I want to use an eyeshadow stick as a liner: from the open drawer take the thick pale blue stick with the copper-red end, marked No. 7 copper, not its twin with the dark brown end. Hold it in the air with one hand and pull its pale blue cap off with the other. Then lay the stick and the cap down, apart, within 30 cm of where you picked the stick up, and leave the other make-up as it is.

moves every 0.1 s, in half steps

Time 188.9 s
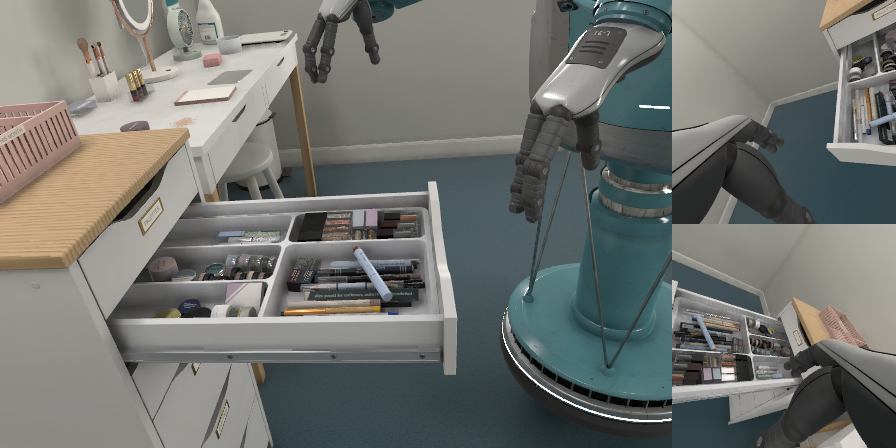C531 R502547454500600500422500437096t515488623i521606624m504606625e517532534 L550556356500600500577500563096t515512623i521394624m504394625e630529336

hold
R500506500 L500506500e497516503
R499520498e497498508 L499520498e491546505
R499536498502500499500e492504512 L497538500502500499500e485574505
R497548500e492516512 L499552498e483588504
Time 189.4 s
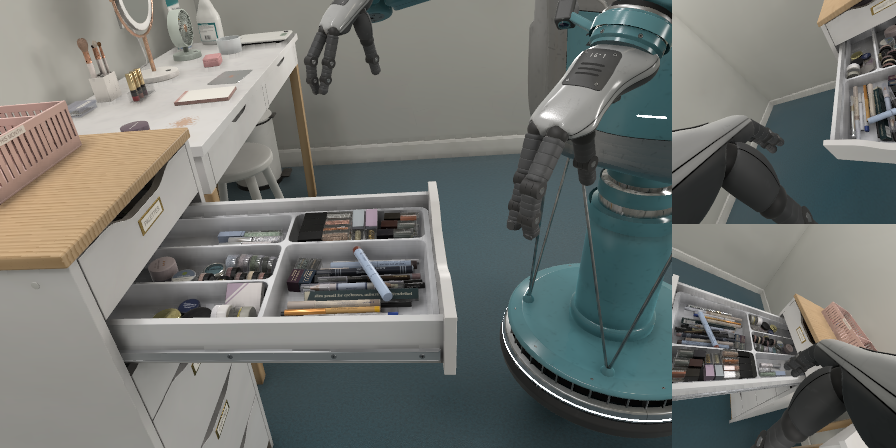C531 R502552454500600501422501437096t515488623i521606624m504606625e517533536 L550560356500600501577499563096t515512623i521394624m504394625e629537337

R499556498e495526512 L499558498e484592506
R500554500e496526511 L500552500e485582505
R500546500e495526507 L500546500e484572503
R500542500e494526505 L500542500e483568501
R499544498e493528504 L500542500e481570503
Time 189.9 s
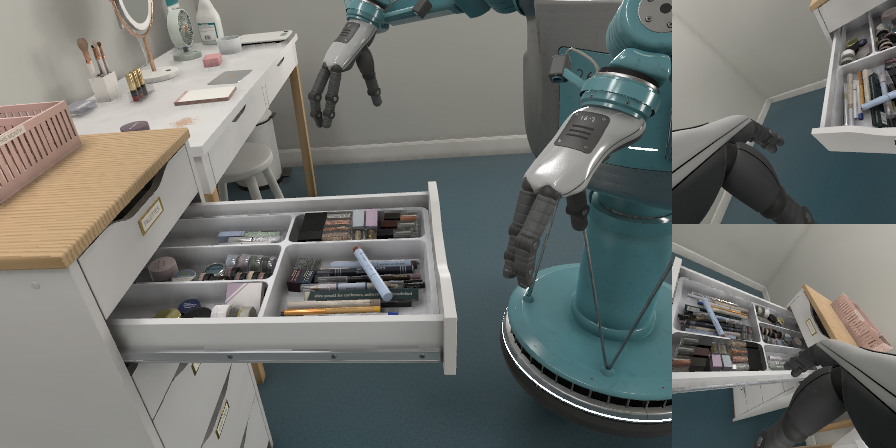C531 R502567453500600501422501437096t515488623i521606624m504606625e515540538 L550575356500600501577499563096t515512623i521394624m504394625e625559337

R495550497502500496500e490536498 L500540500e480570504
R493550495503500495500e488542492 L501532502e477568507
R495538497e487538490 L501520502e472560508
R499516498e492520494 L501506502498500501500e480536507
Re497504497
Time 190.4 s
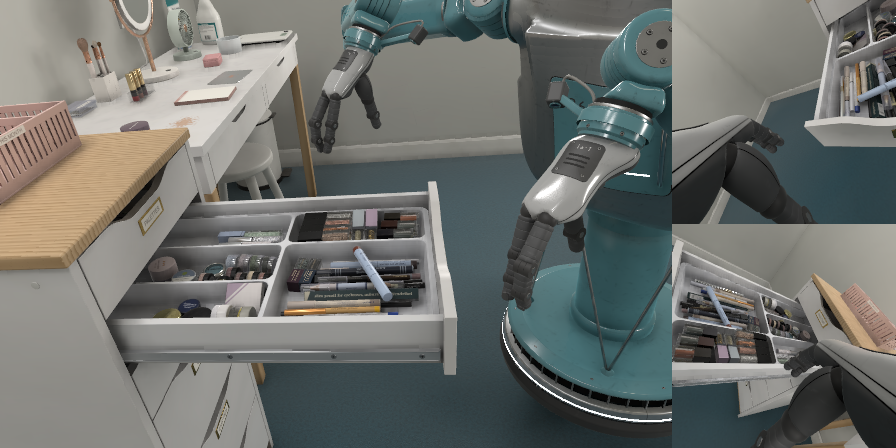C531 R501575453503600502422503437096t515488623i521606624m504606625e513549537 L550581356500600500577500563096t515512623i521394624m504394625e619575339

hold
hold
L500504500
hold
Ri499500500m500491500
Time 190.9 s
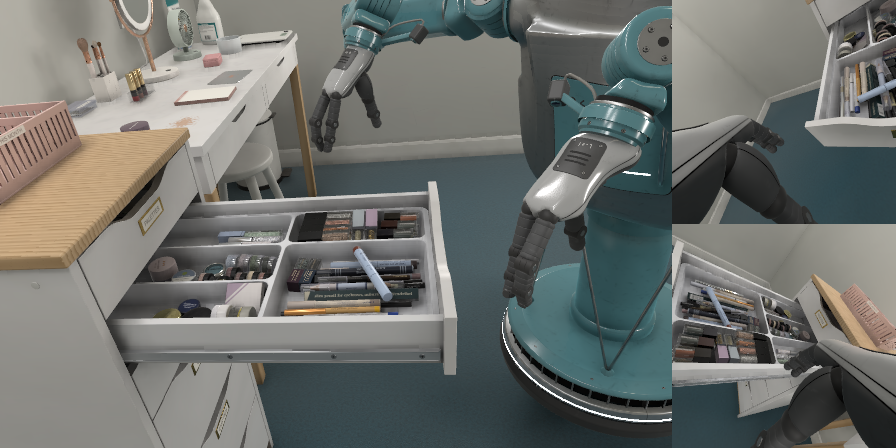C531 R501575453503600502422503437096t515488623i521606624m504606625e513548537 L550581356500600500577500563096t515512623i521394624m504394625e619575339

Ri497500500m500470494
Ri495500500m501448474
Ri495500500m502450454
Rm502471458
Rm501491476
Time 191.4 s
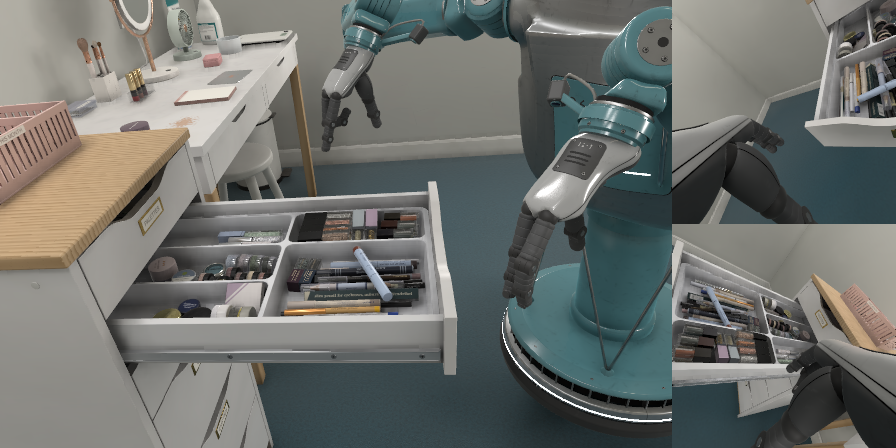C531 R501575453503600502422504437072t515488623i515605624m506545579e513548537 L550581356500600500577500563096t515512623i521394624m504394625e619575339

hold
Rm500499497
hold
Li499500500m500507500
Li497500500m500533494
Li495500500m501555473
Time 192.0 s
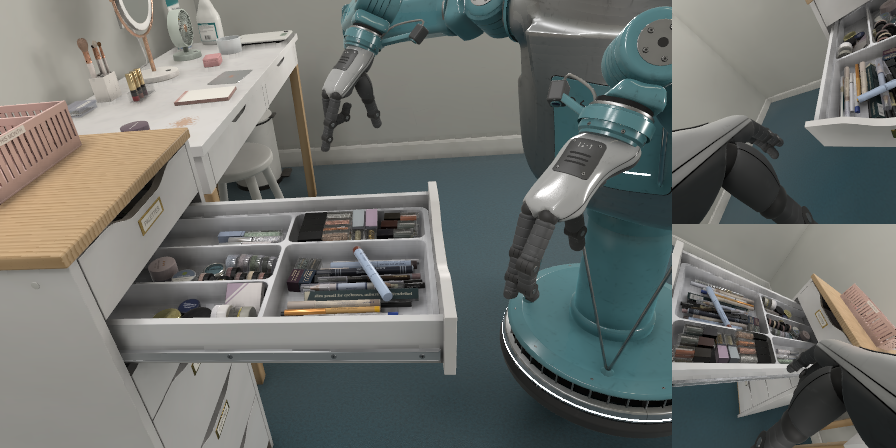C531 R501575453503600502422504437072t515488623i515605624m506543574e513548537 L550581356500600500577500563096t515512623i520394624m504406625e619575339

Li495500500m502550457
Lm502527461
hold
Lm500503492
Lm500501494
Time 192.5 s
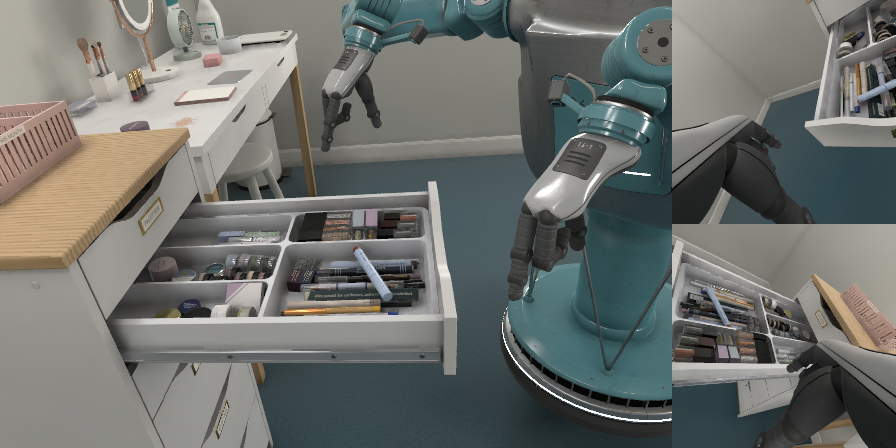C531 R501575453503600502422504437072t515488623i515605624m506543574e513548537 L550581356500600500577500563072t515512623i515395624m506457578e619575339

Rt500501500i500496501 Lm500500496
R500504487500502500500t500506502i500488502
R498510467500506500500t500512501i500484498
R498516442500514500500t500514500i500486494
R498520418497518500500t500511498i500489488e460556385
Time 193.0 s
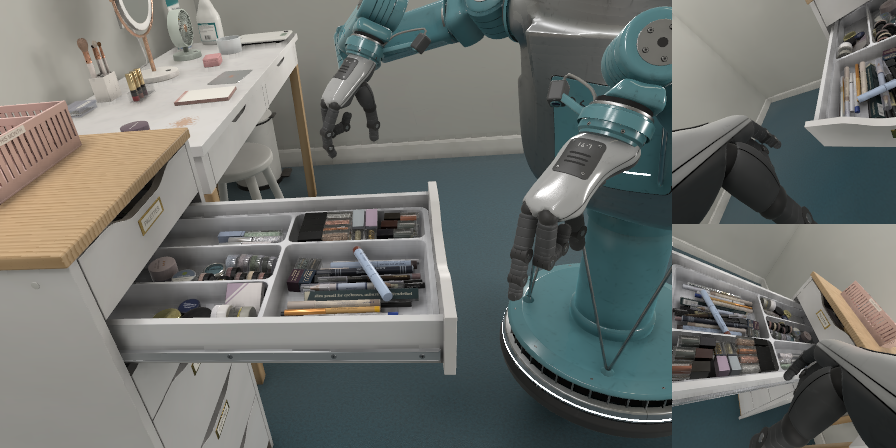C531 R501578444503600502418504442048t515501624i515586621m506543574e508557526 L550581356500600500577500563072t515512623i515395624m506457574e619575339

R501522402496520501500t500509493i501489485e461526383
R501524397497522503500t500511486i501489489e465502385
R500524398497522503500t500510485i501490495e472488390
R500524398497522503500t501510489i501491499e480480396
R499526401496522501500t501511495i501495500e485472400
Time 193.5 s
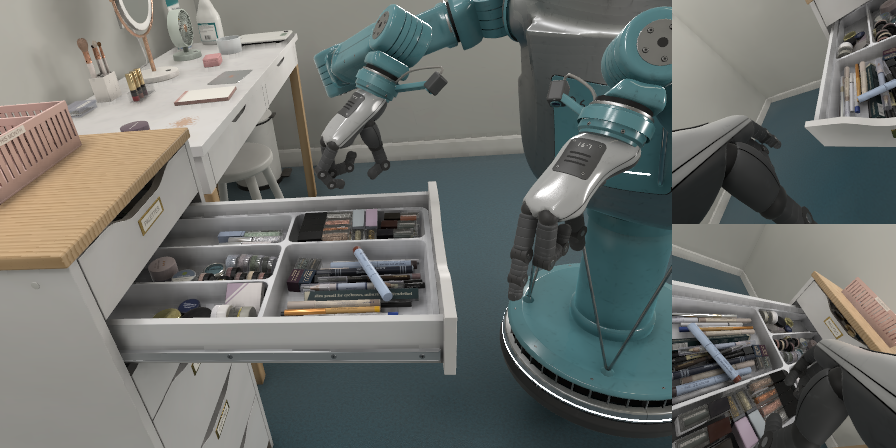C531 R501584416502600499408501460024t516517608i517569608m506543574e499559496 L550581356500600500577500563072t515512623i515395624m506457574e619575339

R499526401497522500500t501510498i500495500e492466404
R498522418497518500500t500505499i500499499e498468420
R501514439496512501500t500505498i501491496m500500498e502474443
R500510466497506500500t500497500i500499500m500501500e501484470
Rt501502500m500500501
